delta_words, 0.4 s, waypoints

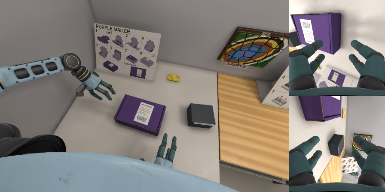R 97 562 100, 31 38 87, 13 -93 35, 72, tips 19 -44 131, 19 44 131, -19 44 131, -19 -44 131. L -193 550 335, 47 86 -17, -81 50 29, 58, tips 18 37 131, 19 -37 131, -19 -37 131, -19 37 131. Base. Head 13 59. Camera 1515, 0 86 52, 100 0 0

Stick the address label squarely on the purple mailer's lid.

done
